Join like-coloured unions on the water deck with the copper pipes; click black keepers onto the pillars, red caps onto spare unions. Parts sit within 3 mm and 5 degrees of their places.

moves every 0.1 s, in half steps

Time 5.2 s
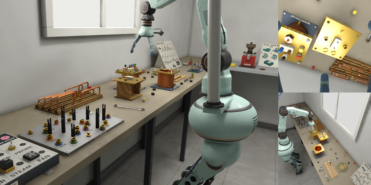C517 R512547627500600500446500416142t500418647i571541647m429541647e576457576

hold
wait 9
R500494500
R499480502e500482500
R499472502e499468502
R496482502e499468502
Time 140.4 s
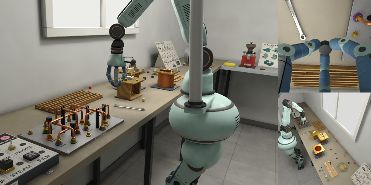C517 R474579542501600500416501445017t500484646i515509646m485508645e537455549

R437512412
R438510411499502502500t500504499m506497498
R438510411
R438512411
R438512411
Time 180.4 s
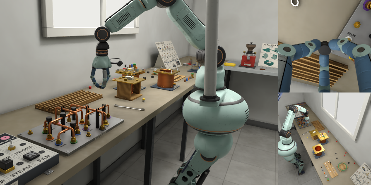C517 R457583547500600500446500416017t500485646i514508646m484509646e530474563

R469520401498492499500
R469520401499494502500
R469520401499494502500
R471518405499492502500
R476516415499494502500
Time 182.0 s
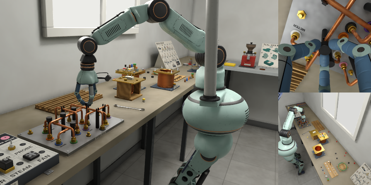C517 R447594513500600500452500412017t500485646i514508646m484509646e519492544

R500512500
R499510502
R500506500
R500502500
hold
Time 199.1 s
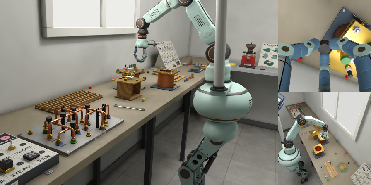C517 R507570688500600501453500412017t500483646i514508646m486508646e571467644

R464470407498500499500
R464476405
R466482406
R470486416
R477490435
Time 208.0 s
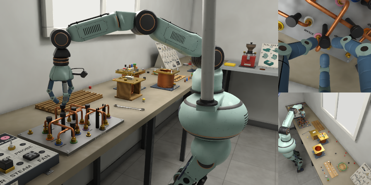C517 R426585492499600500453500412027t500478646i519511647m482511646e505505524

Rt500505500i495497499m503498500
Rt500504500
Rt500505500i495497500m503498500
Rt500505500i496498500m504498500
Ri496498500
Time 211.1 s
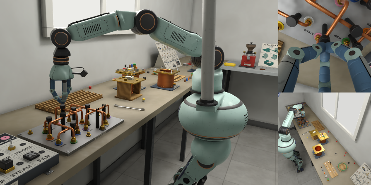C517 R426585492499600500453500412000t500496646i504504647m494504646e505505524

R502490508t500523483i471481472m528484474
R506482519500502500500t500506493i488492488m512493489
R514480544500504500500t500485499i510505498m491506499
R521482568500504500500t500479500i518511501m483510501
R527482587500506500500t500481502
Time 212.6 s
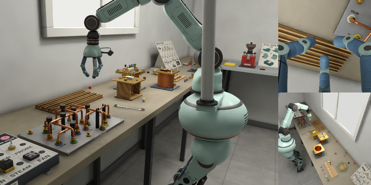C517 R445570554499600500440499420035t500475647i522513646m478513646e524471556

R531482597501508498500
R529482598501508498500
R529482595501506498500
R529482595501506498500
R530482591501508498500
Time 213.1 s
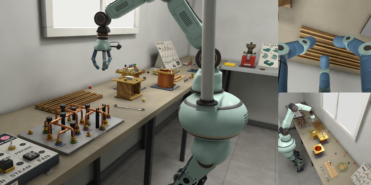C517 R455565584500600500434500425034t500475647i522512646m478512646e531467566

R524486575
R517490556500504500500
R509494528
hold
R498500499503500499500
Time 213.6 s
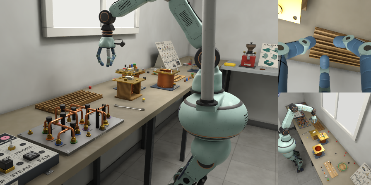C517 R458563594500600500432500427034t500475647i522512646m478512646e534466571

R498502499
hold
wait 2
B500499500
B500495500
B500490500
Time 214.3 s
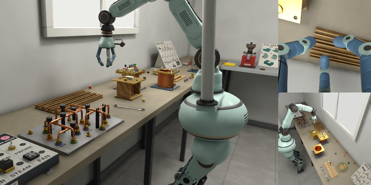C517 R458563594500600501432501427034t500475647i522512646m478512646e534466571

B500485500
B500480499
B501475499
B501472499
B501469500
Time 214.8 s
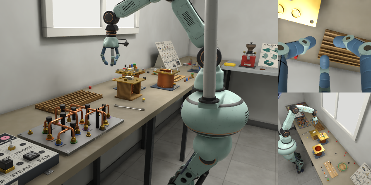C517 R463563605500600501432500427034t500475647i522512646m478512646e539466582

B500467499
B500465499
B500464499
B501463500
B501464499
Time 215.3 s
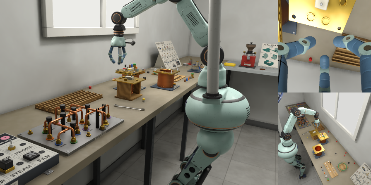C517 R472563622500600500432500427034t500475647i522512646m478512646e548466599

B501465499
B500468499
B500470500
B501473499
B501477499
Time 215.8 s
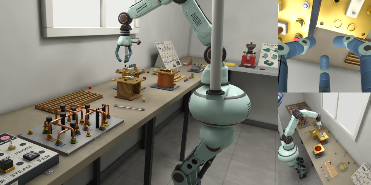C517 R480563638500600500432500427034t500475647i522512646m478512646e556466615

B500482500
B500486500
B500491500
hold
hold
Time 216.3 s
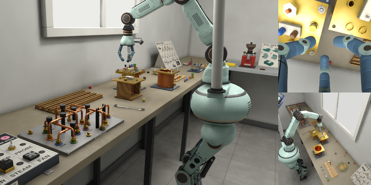C517 R484563645500600500432500427034t500475647i522512646m478512646e559466621

hold
hold
hold
R510502531500502500500
R520504562500504500500
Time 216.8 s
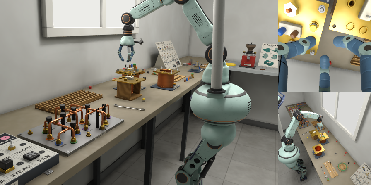C517 R484563647500600501431500428034t500475647i522512646m478512646e559466621

R527506587500506500500
R532506598500508500500
R533506603500508500500
R533508603500508500500
R533514603500508500500
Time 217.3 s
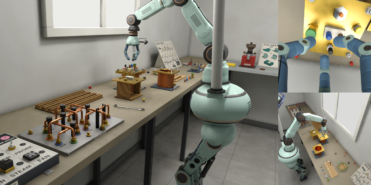C517 R492565670500600500427500432034t500475647i522512646m478512646e561469632

R534518602503506499500
R532526598503506499500
R532534595500508500500
R532542595500508500500
R528546593502506501500
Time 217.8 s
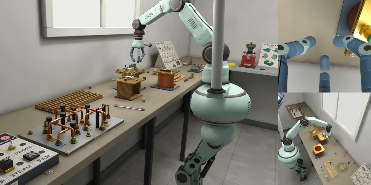C517 R502573700500600499422500438034t500475647i522512646m478512646e560477646

R528550590502506501500
R529550588503506499500
R531554589503506499500
R529556588500508500500
R527554587500508500500
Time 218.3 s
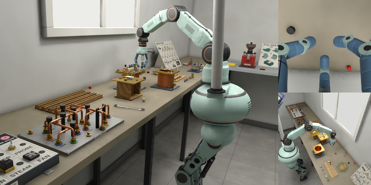C517 R510587725500600499418500443034t500475647i522512646m478512646e559492662

R527554587502506501500
R527552584502506501500
R525546573
R516538550503504499500
R508528527
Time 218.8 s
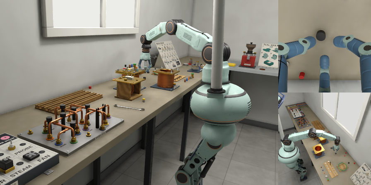C517 R516601745500600500415500447034t500475647i522512646m478512646e561512676

R504514512
hold
hold
hold
hold
hold
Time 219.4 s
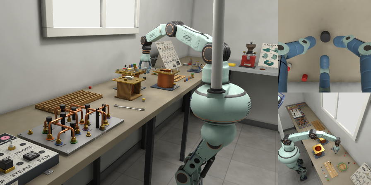C517 R517602747500600500415500447034t500475647i522512646m478512646e561514677

R498500499
hold
hold
hold
R500516500
R501534498497500501500
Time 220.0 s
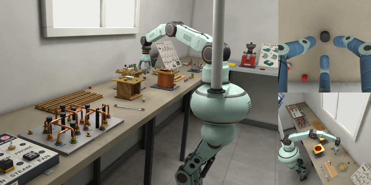C517 R516603747500600500415500447034t500475647i522512646m478512646e561514677

R501540498
R500534500
R500528500
R500522500
R500510500
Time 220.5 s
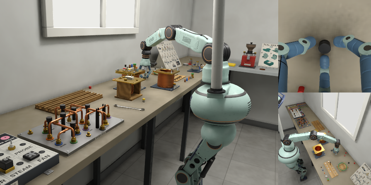C517 R517612746500600499415500447034t500475647i522512646m478512646e560520678

hold
hold
Rt500506500i495497500m505497500
Rt500502499i498499499m502499499
Rt500505498i493497497m506496497
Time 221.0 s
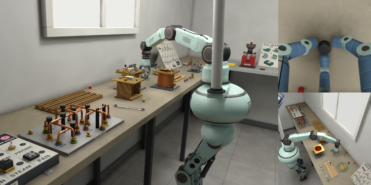C517 R517613746500600499415500447028t500478646i519511646m481511646e560520678

Rt500505500i496498500m504498500
Rt500503501i498499501m502499501
Rt500502501i499499502m501500502
Rt500503501i497498501m503498501
Rt500502499i498498499m502499499
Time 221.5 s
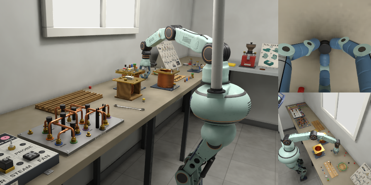C517 R517612746500600499415500447020t500483647i516509647m485509647e560520678

Rt500505497i494496496m507496496
Rt500506497i493496496m507496496
Ri493496497
R500494500
R500486500
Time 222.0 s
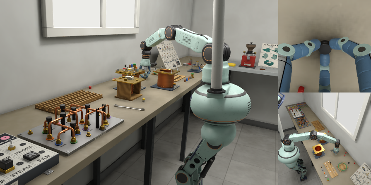C517 R517612746500600499415500447017t500484646i515508646m486508646e560520678

R497468493
R495452482
R489444456
R485446431
R483444415
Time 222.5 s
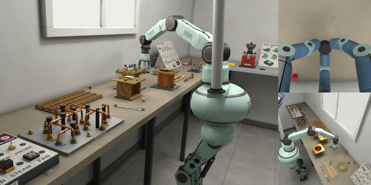C517 R514599735500600500415500447017t500484646i515508646m486508646e560505671

R481440411
R481438411
R483438413
R480438413
R480438413
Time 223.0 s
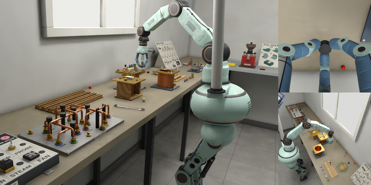C517 R509582711500600500415500447017t500484646i515508646m486508646e561483655

R479440410
R479444408
R480452406
R479458403500500500500
R477468399
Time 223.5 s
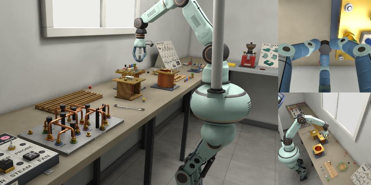C517 R503568685499600501415500447017t500484646i515508646m486508646e564469638

R477478396
R476486394
R477492396
R475496395
R475500395
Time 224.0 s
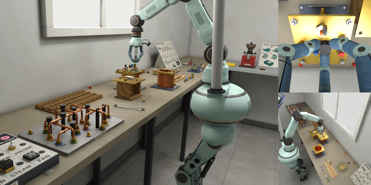C517 R496566656500600500415500447017t500484646i515508646m486508646e566463625

R476504394
R478506395
R478508395
R477510396
R476514394
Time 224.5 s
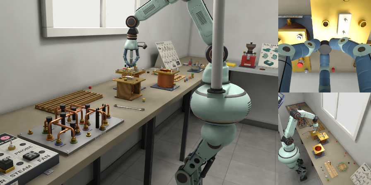C517 R490568626500600500415500447017t500484646i515508646m486508646e565462615

R477514396i492497497
R477514396
R478516395
R476516394
R476516394
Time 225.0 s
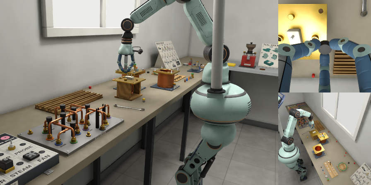C517 R484572597500600500415500447017t500484646i514509646m485508646e559464605

R478518395500500500500
R478518395
R477518396
R477518396
R477518396i493495497
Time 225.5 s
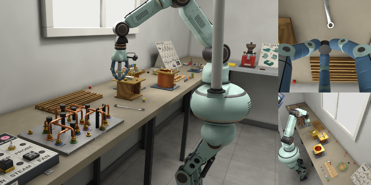C517 R477577568500600501415501447017t500484646i514509646m485508646e550471592

R477518396
R477518396
R478520395
R478520395
R477520396
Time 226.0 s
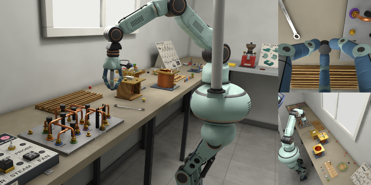C517 R471582539500600501415501447017t500484646i515508647m485508646e543484577

R477518396
R476518398
R479518408
R483518420
R489518449
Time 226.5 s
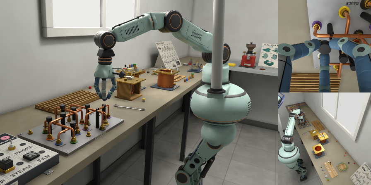C517 R466587515500600501415501447017t500484646i515508647m485508646e537503561

R494522474
R496514492
hold
hold
Rt500506498i493496496m506497498
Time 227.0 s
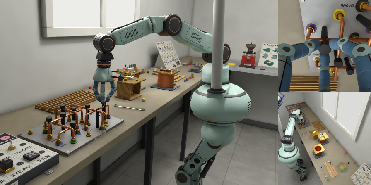C517 R465589513500600500415500447017t500484646i515508647m485508646e536507559

hold
R502500501
R504502501
R504506501
R502512501
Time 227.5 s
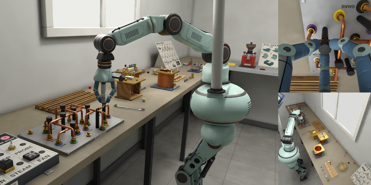C517 R466590513500600500415500447017t500484646i514509646m485509647e536506559

R500514500
R500512500
R500506500
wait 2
Rt500503499i496497499m503498499
Rt500499500i499500500m500499500
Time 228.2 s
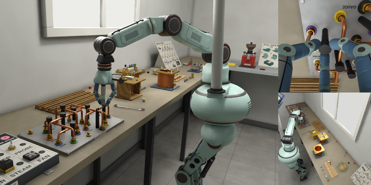C517 R466592513500600500415500447018t500484646i515509646m485509647e536507559

Rt500498500i502501500m498501500
Rt500496500i504502500m496502500
hold
Rt500497500i502501500
Rt500498500
hold
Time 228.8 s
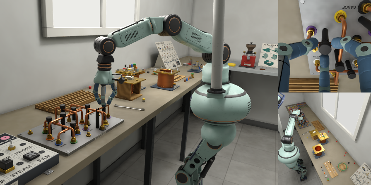C517 R466592513500600500415500447027t500479647i518511647m481511647e536507559

R498490499t500499500i501500500
R498474499
R500472500501500503500
R500486500
R500498500500500500500
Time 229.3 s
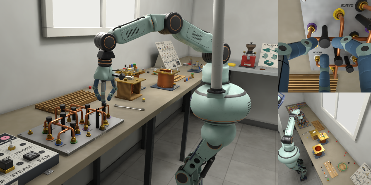C517 R465588513499600500415499447028t500478647i519511647m481511647e537505559

hold
hold
Rt500505500i496497500m505497500
hold
Rt500505500i495497500m505497500
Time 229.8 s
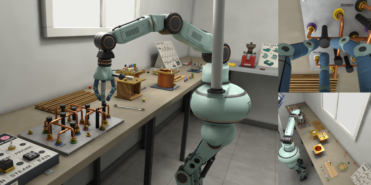C517 R465588513499600500415499447020t500482647i516509647m485509647e537505559

Rt500505500i495498500m505497500
Rt500505500i495498500m505497500
Rt500505500i495497500m505497500
Rt500505500i495497500m506497500
Rt500505500i495497500m506497500
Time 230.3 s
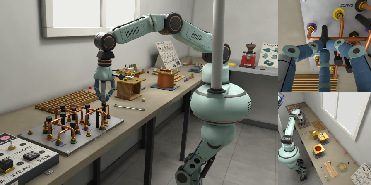C517 R465588513499600500415499447005t500490647i509505647m491505647e537505559

Rt500505500i495497499m506497499
Rt500505500i495497499
R500504500t500504498i494496497m507496496
R500510500t500504497
R500516500t500505497i494496496m507495496
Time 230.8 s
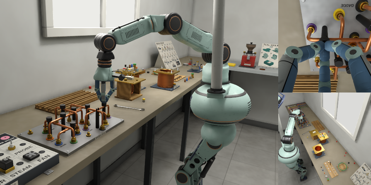C517 R465589513499600500415499447000t500492647i507503647m494503647e536506559

R500520500t500505498i494497497
R500528500t500509496i489494494m512493494
R500538500t500519489i477487483m524486482
R500542500t500528481i467481470m534480469
Rt500528480i466481468m534480467
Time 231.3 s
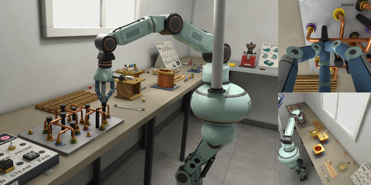C517 R465589513498600499415498447000t500494646i506503646m495503646e536506559

R501534498t500527481i467481469m534480468
R501518498
R501504498
R501490498
R501484498
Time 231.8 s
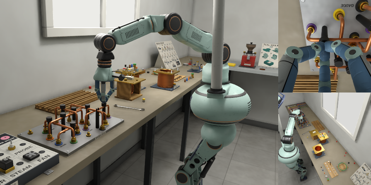C517 R465588513499600500415499447000t500494646i506503646m496503646e536506559

hold
hold
hold
R500500500
R501494506t500523484i471484474m530482473
R503486514t500507493i488493488m513493488
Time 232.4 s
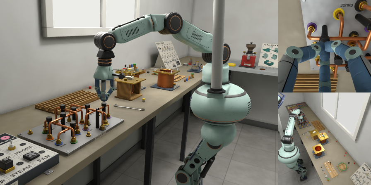C517 R465587513499600500415499447000t500494646i506503646m496503646e537505559

R507480532t500487499i509505498m491506498
R512482557t500482501i517510501m482511501
R514482578t500482502m483510502
R518480593
R519480599
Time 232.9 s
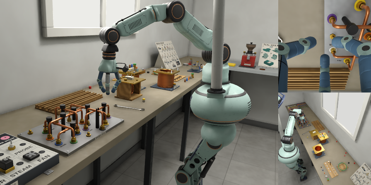C517 R469582530499600500415499447033t500475646i521511646m479512647e541490570

R519480599t500499500
R520480601501500498500t500501500
R521480600
R519480599i499500500m501499500
R519482599
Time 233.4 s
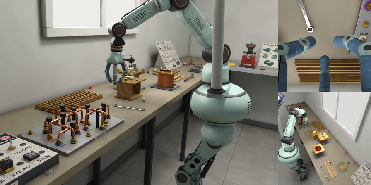C517 R474577557499600500415499447035t500475646i523512647m478513647e547475585

R518482600501500498500
R519480599
R519480599
R519480599
R519482599
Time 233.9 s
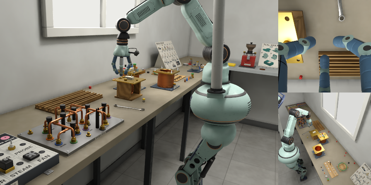C517 R480571585499600500415499447034t500475646i522512647m479512647e555467599

R519482599
R518480597
R518480600
R519482599501500498500
R519482599
